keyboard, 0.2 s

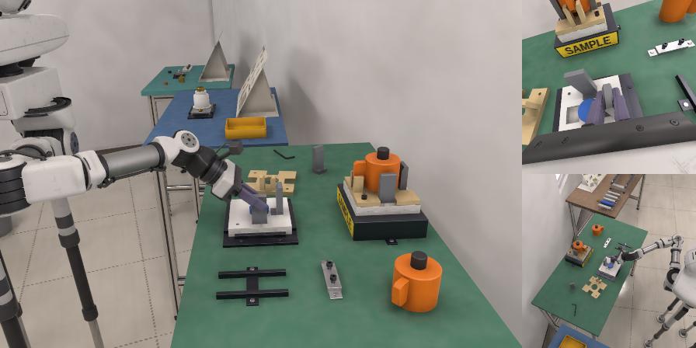R -18 476 902, 76 65 2, 2 1 -100, 15. Base. Camera 559, -1 41 91, 100 4 0

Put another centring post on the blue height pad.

> d1 f1 x15
